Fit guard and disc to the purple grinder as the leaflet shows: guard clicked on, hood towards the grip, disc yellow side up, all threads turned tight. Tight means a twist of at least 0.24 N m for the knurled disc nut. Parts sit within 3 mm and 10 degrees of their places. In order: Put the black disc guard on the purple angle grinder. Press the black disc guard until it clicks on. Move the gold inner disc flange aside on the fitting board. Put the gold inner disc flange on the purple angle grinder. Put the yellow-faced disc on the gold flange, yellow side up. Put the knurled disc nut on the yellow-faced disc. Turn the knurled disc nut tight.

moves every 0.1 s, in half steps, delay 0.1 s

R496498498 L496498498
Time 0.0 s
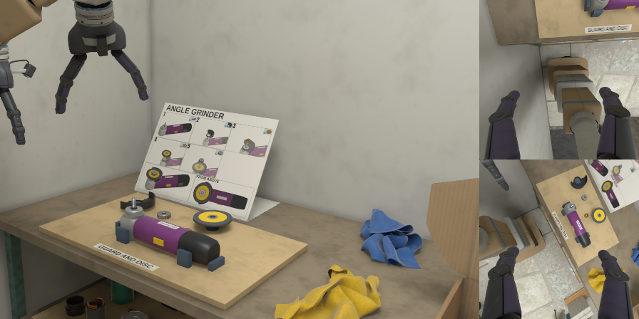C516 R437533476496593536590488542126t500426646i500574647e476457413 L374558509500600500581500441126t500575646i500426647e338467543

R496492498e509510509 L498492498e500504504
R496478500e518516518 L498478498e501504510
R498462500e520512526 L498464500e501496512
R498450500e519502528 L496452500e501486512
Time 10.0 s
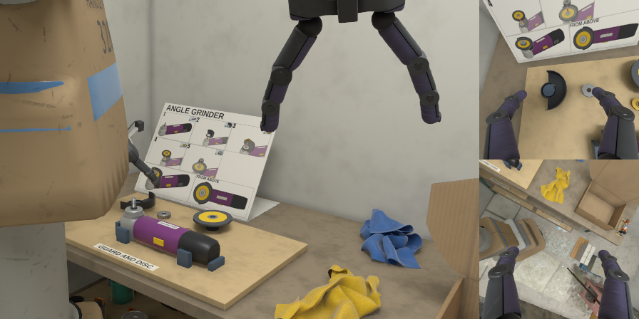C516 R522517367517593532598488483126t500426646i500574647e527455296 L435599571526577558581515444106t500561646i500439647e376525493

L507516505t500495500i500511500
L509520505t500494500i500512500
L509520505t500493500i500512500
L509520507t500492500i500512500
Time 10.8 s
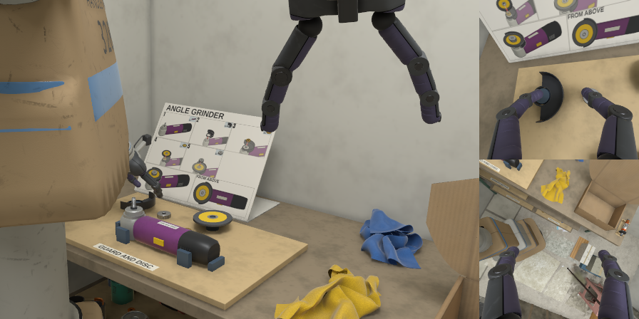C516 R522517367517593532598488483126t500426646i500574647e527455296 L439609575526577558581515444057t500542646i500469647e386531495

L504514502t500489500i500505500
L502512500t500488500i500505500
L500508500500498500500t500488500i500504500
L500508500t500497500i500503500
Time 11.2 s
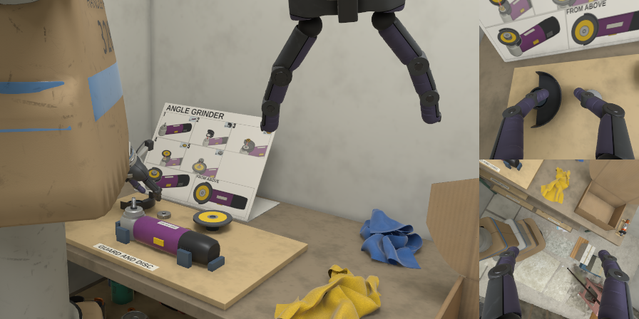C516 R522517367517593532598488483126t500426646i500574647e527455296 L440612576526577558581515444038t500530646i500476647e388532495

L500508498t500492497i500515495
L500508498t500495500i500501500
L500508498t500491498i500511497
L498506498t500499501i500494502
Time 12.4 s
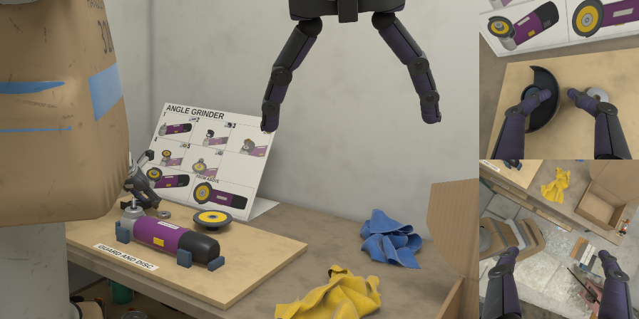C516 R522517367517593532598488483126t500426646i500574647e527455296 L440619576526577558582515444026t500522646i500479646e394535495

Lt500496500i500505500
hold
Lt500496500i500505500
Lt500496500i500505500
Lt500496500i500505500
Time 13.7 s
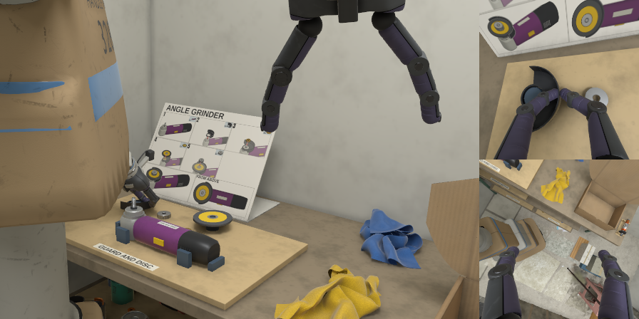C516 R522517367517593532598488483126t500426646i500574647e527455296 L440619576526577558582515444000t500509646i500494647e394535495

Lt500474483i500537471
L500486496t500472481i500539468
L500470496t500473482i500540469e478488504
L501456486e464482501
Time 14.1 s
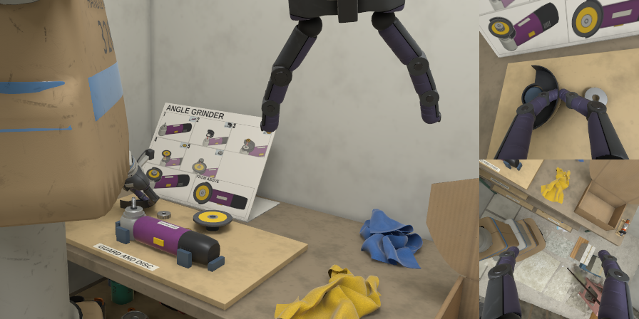C516 R522517367517593532598488483126t500426646i500574647e527455296 L440617576526577558582515445000t500506644i500495646e392534495

L505446467t500474483
L509436439
L514428412
L516428392e440486457
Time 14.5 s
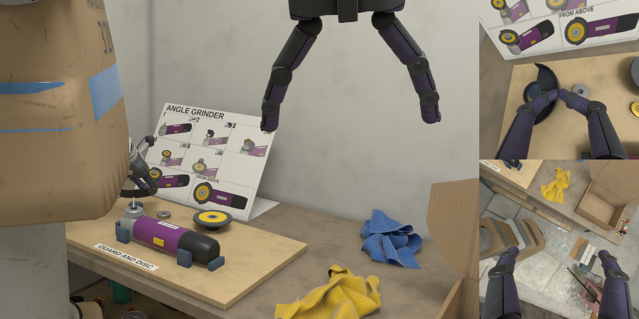C516 R522517367517593532598488483126t500426646i500574647e527455296 L442604564526577558582515444000t500506644i500495646e379531490

L519432376e448490453
L521448374e462496453
L525462371502500500500e474504456
L522480384e489510465
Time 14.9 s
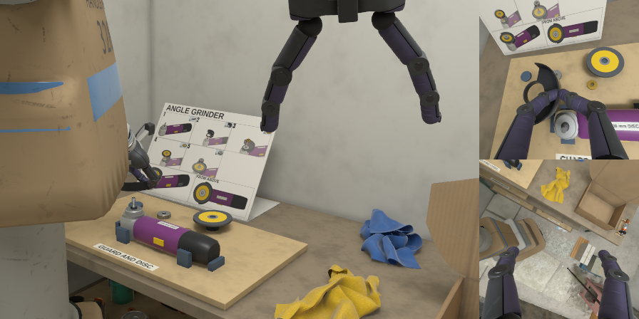C516 R522517367517593532598488483126t500426646i500574647e527455296 L446593542526577559582515444000t500506644i500495646e371529482

L514500410e504518476
L505518441e512520481
L502532476500500500500
L499530494
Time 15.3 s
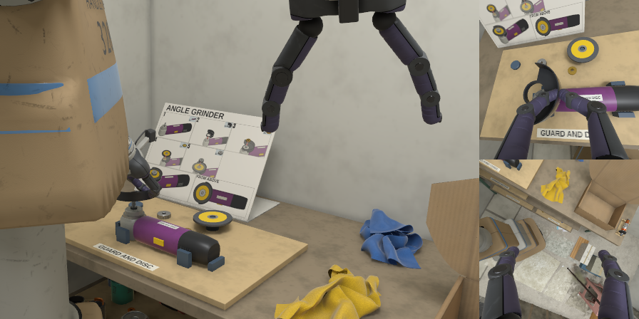C516 R522517367517593532598488483126t500426646i500574647e527455296 L449595525526577559582515445000t500506644i500495646e371532476

L498514498
hold
hold
hold
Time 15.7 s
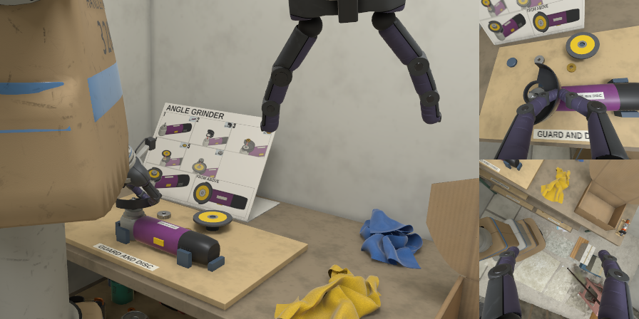C516 R522517367517593532598488483126t500426646i500574647e527455296 L449598525526577559582515445000t500506644i500495646e372533475

hold
L498496500
L498498502
L498498500
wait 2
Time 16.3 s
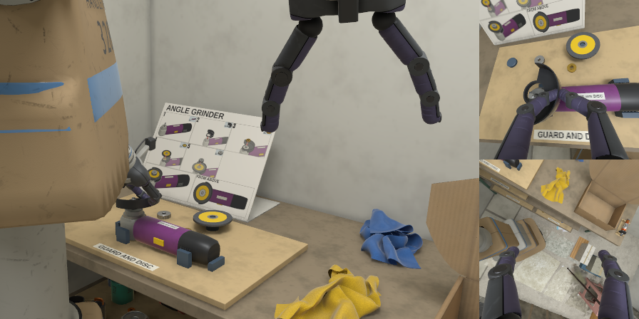C516 R522517367517593532598488483126t500426646i500574647e527455296 L449598525526577559582515445000t500506644i500495646e372533475

hold
L495500494501500506500
L491504491501500510500
L491510493501500508500
L496514496
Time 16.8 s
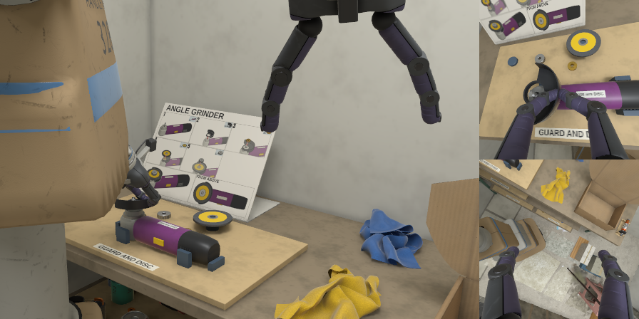C516 R522517367517593532598488483126t500426646i500574647e527455296 L448599524523578559581518444000t500506644i500495646e373534475

L498514498
L498514498
hold
L500500498
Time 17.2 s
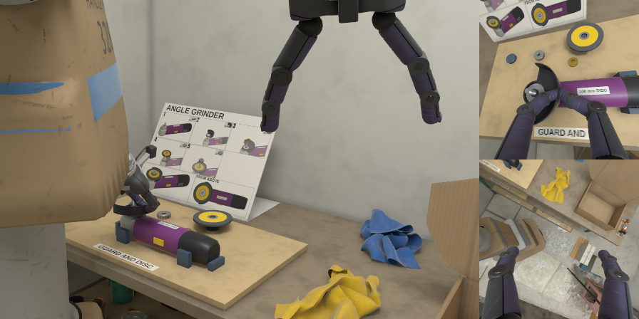C516 R522517367517593532598488483126t500426646i500574647e527455296 L447603524522578559581519444000t500506644i500495646e374535474

hold
Lt500474484i500540468
Lt500480489i500533478
Lt500493497i500512494
L498494500t500501500i500499500
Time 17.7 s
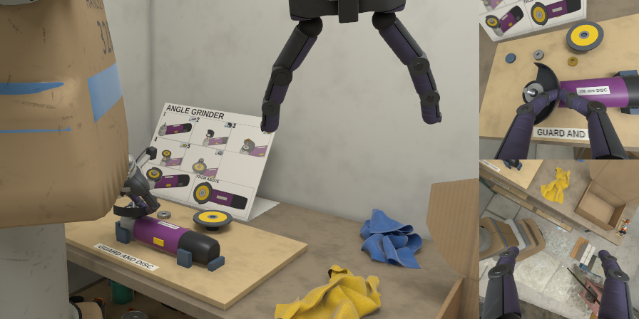C516 R522517367517593532598488483126t500426646i500574647e527455296 L448603524522578559581519445000t500506645i500495646e374536474

Lt500503500i500497500
L496490498500500498500t500504499i500496499
L491476493495500490500t500518500i500481499
L483462491490498481500t500530500i500471500e450456502
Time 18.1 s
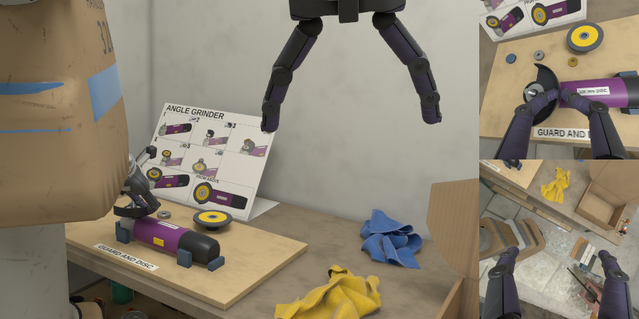C516 R522517367517593532598488483126t500426646i500574647e527455296 L447602524523578558581518444004t500511645i500491646e372534474

L468468497486498473500t500536501i500463501e436436504
L456484506483498469500t500530501i500467501e441436495
L461504514486498475500t500517500e463462487
L476518518491500487500t500507500e490496483
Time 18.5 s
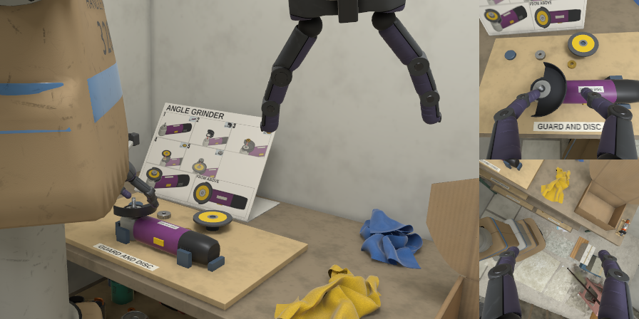C516 R522517367517593532598488483126t500426646i500574647e527455296 L442597524535578552584499445076t500548646i500456647e362524473

L492526523495500494500e511520483
L502528522
L506526520
L506522518
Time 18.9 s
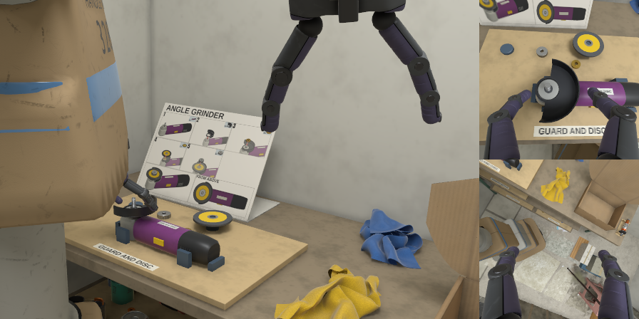C516 R522517367517593532598488483126t500426646i500574647e527455296 L440602528540578549584491446093t500555646i500445647e363526471

L503514510
hold
hold
hold
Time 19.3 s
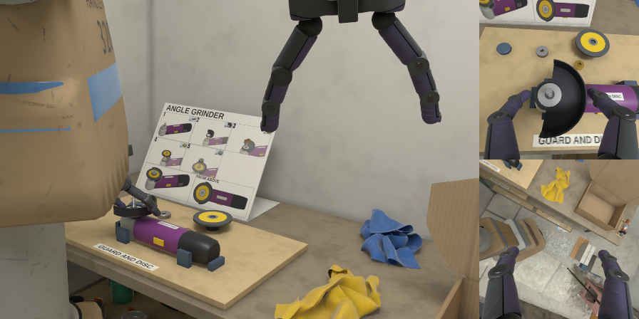C516 R522517367517593532598488483126t500426646i500574647e527455296 L441606531540578549583491446094t500555646i500445647e365528472

hold
Lt500493500i500504500
hold
hold
Lt500499500i500504500
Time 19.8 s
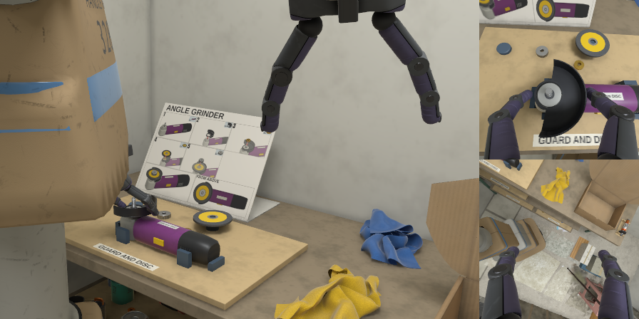C516 R522517367517593532598488483126t500426646i500574647e527455296 L441606531540578549583492446084t500549646i500449647e365528472

Li500504500
Lt500499500i500504500
Lt500498500i500504500
Lt500497500i500504500
Lt500497500i500504500
Lt500501500i500499500
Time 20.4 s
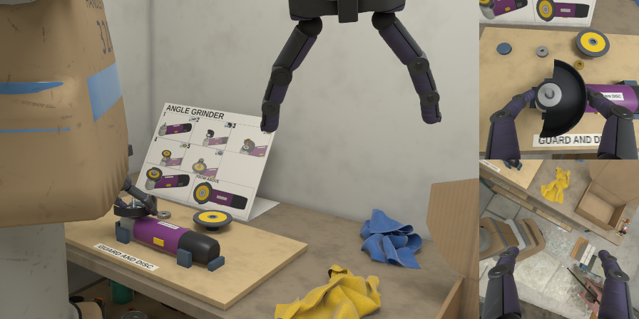C516 R522517367517593532598488483126t500426646i500574647e527455296 L441606531540578549584492446078t500547646i500453647e365528472

Lt500489499i500518498
Lt500476496i500537492
Lt500466492i500550484
L500496500500492500500t500467493
L502496500500484500500t500464491i500552482
L502496500500482500500
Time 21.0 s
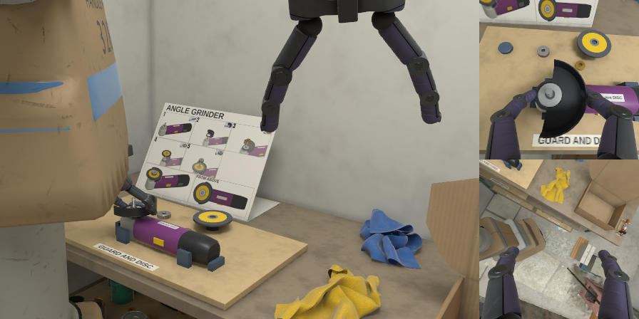C516 R522517367517593532598488483126t500426646i500574647e527455296 L441606531537578551586492450072t500544646i500456646e366530471

L502498498500484500500
L500502498502488498500
L498506498
L498510496
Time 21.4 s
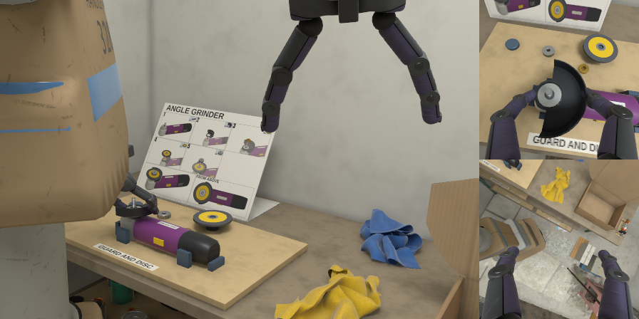C516 R522517367517593532598488483126t500426646i500574647e527455296 L441606532533577555590491458072t500544645i500456646e368533468

L498516496
L498518496
L496520496
L496520496
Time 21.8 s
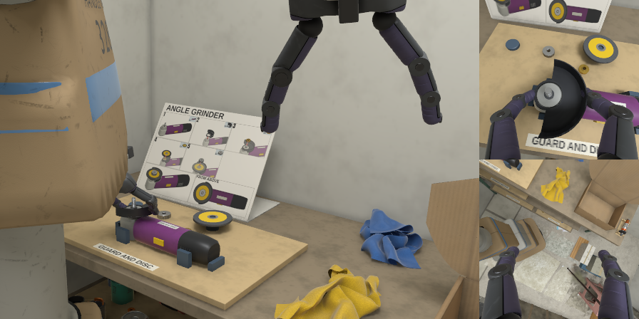C516 R522517367517593532598488483126t500426646i500574647e527455296 L441607532533576556590492458072t500544645i500455646e369533467

hold
L498510498
L498502498
L498496498
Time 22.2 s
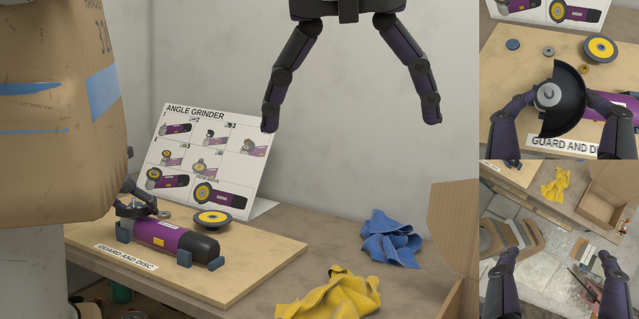C516 R522517367517593532598488483126t500426646i500574647e527455296 L441606531533576555590491458072t500544645i500455646e369533467

L498490498
hold
hold
Lt500471494i500548486
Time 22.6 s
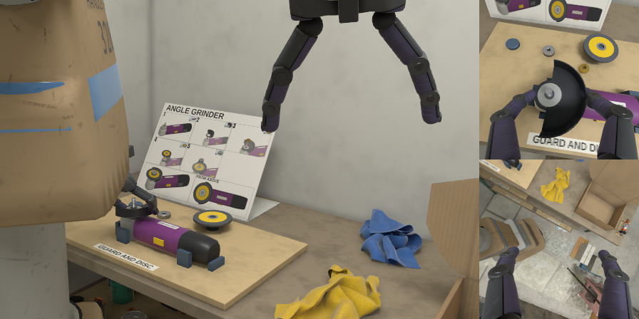C516 R522517367517593532598488483126t500426646i500574647e527455296 L441606532532577554590492458072t500544645i500455646e368533467

Lt500475497i500538493
L500492498t500496504i500518503
Lt500516504i500488504
Lt500526500i500476500
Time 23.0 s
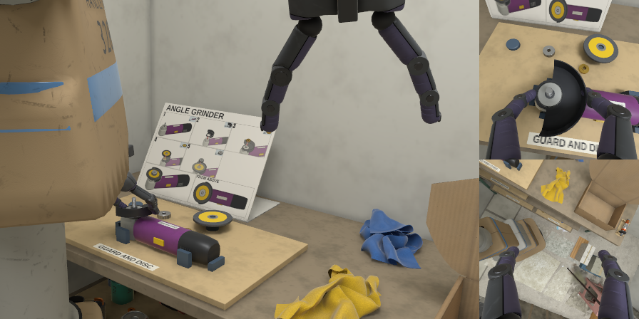C516 R522517367517593532598488483126t500426646i500574647e527455296 L441605532533577555590492458078t500548649i500454650e368533468

Lt500526497
Li500481496
hold
hold
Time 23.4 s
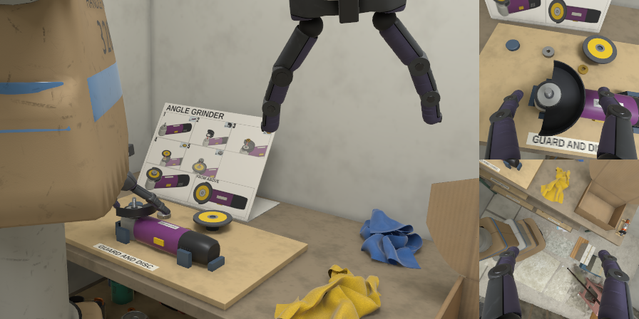C516 R522517367517593532598488483126t500426646i500574647e527455296 L441605532533577555590491458126t500574646i500428647e368533468

Lt500501500
L498494498t500495500i500506500
L498480498t500487500i500512500
L498466500i500511500e487484515
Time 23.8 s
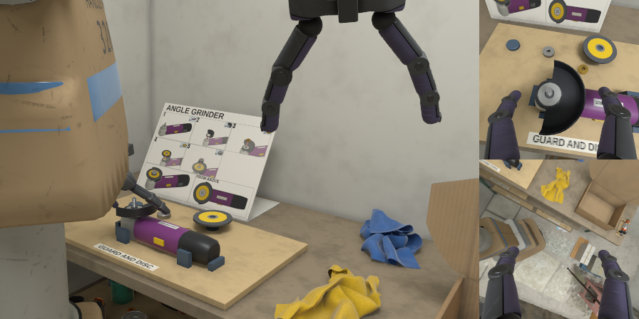C516 R522517367517593532598488483126t500426646i500574647e527455296 L441605531533577554590491458124t500571647i500431647e368533468

L502458500498504502500t500491499i500511499e486480519
L506456501498508502500t500494500i500511500e491486513
L515454507497524506500t500495500i500511500e498486526
L525460512495540510500t500494500i500512500e509486553
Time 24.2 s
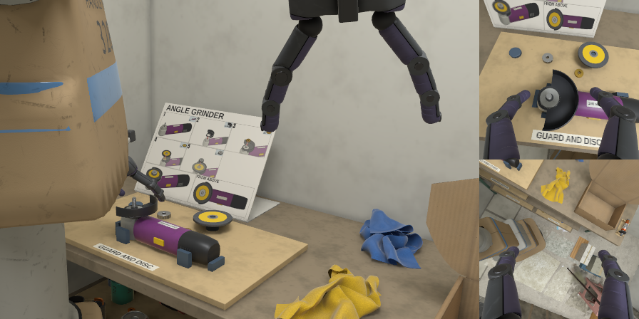C516 R522517367517593532598488483126t500426646i500574647e527455296 L443595532535579551587493450094t500557646i500447647e365529472

L538480519491554515500t500493500i500512496e529492578
L546504522490562519500t500492500i500512491e549488600
L552524523490560521500t500492500i500513485
L552540523490554521500t500492497i500510488
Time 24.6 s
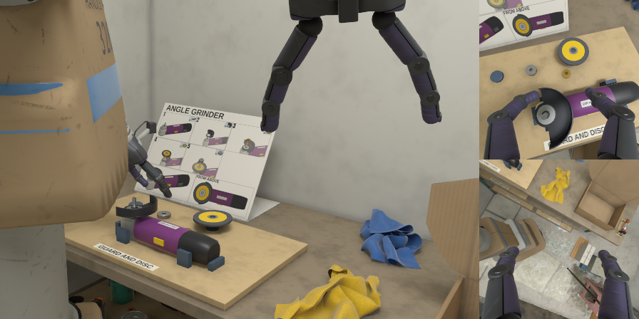C516 R522517367517593532598488483126t500426646i500574647e527455296 L451595536542585533564498423071t500549646i500462641e371527484

L548550522492548521500t500492494i500503493
L542552518492542521500t500492491i500502498
L536552517492528521500t500489487i500501499
L529548513493512517500t500490494i500504498
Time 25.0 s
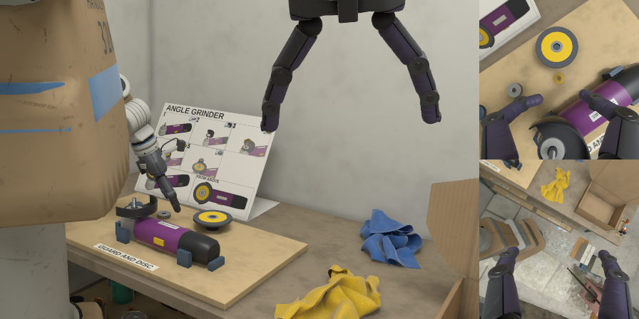C516 R522517367517593532598488483126t500426646i500574647e527455296 L462608540534593513534501406050t500536636i500469631e393526504

L521538506495502512500t500491500i500514494
L514526503497496508500t500503502i500500501
L508512499498496504500t500502496i500496502
Lt500501495i500494502
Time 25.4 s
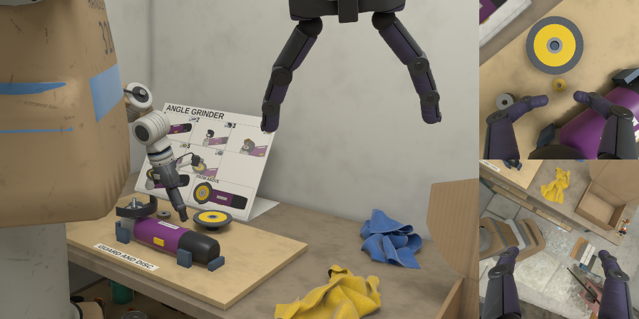C516 R522517367517593532598488483126t500426646i500574647e527455296 L465615542528595510534500406040t500531635i500475629e402528506

L498496496i500497501
L498496498
L500500498i500499500
L506514501
L512528503500500502500
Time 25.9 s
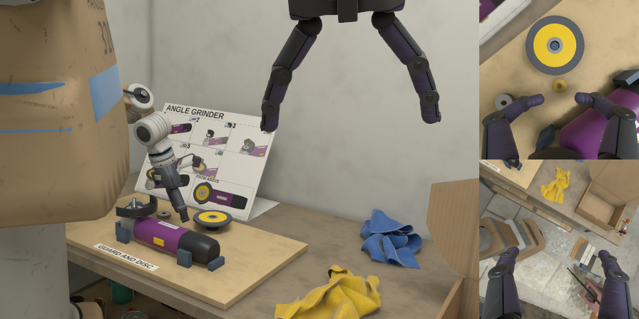C516 R522517367517593532598488483126t500426646i500574647e527455296 L465615542528596510534500406044t500531630i500470631e403529506

L512532505
L508530501
L502528500
L500524498
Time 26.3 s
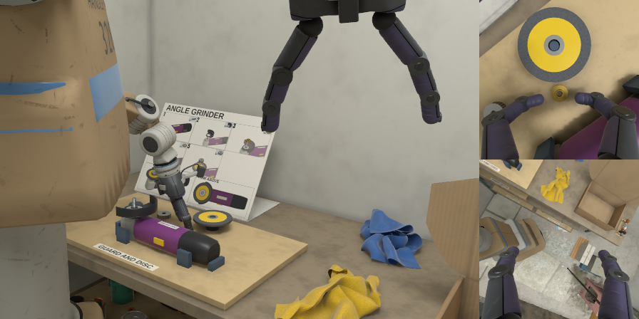C516 R522517367517593532598488483126t500426646i500574647e527455296 L468623543527596510534500406044t500531630i500470630e411531504

L500512498
hold
hold
Lt500494500i500505501
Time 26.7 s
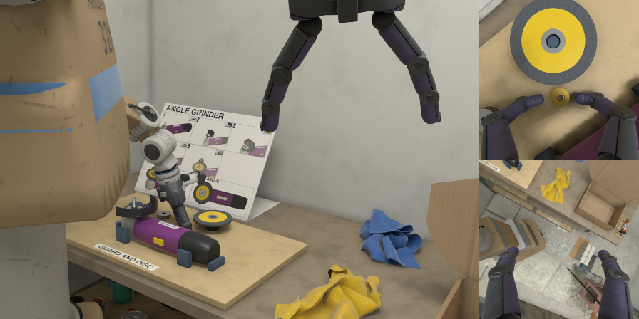C516 R522517367517593532598488483126t500426646i500574647e527455296 L468626543527596510534500406044t500531630i500470630e413532504

Li500505500
L498498496t500495500i500505500
Lt500497500i500505500
Lt500498500i500505500
